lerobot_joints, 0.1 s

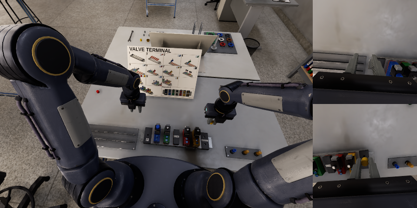R joints 14 17 17 124 -37 46 30, 355 -227 144, 0 -1 -100, -1 -100 1, 17. L joints -26 31 -17 116 -17 40 24, 396 147 123, -1 0 -100, -1 -100 0, 32. Torso joints 557. Base. Head 6 57. Camera 42 6 738, 54 5 -84, 10 -100 0
{"right_j1.pos": 14.1, "right_j2.pos": 17.0, "right_j3.pos": 17.3, "right_j4.pos": 124.3, "right_j5.pos": -36.6, "right_j6.pos": 46.4, "right_j7.pos": 30.2, "right_grip.pos": 15, "left_j1.pos": -25.8, "left_j2.pos": 30.6, "left_j3.pos": -17.1, "left_j4.pos": 115.9, "left_j5.pos": -17.3, "left_j6.pos": 40.1, "left_j7.pos": 24.2, "left_grip.pos": 29, "t1.pos": 557.0, "forward.pos": 0.0, "left.pos": 0.0, "turn_left.pos": 0.0, "pan.pos": 5.6, "tilt.pos": 56.7}

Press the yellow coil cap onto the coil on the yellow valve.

{"right_j1.pos": 7.5, "right_j2.pos": 18.1, "right_j3.pos": 18.5, "right_j4.pos": 128.7, "right_j5.pos": -37.9, "right_j6.pos": 44.7, "right_j7.pos": 40.6, "right_grip.pos": 0, "left_j1.pos": -15.9, "left_j2.pos": 32.0, "left_j3.pos": -17.4, "left_j4.pos": 110.0, "left_j5.pos": -17.2, "left_j6.pos": 41.0, "left_j7.pos": 13.9, "left_grip.pos": 29, "t1.pos": 556.9, "forward.pos": 0.0, "left.pos": 0.0, "turn_left.pos": 0.0, "pan.pos": 5.6, "tilt.pos": 56.7}
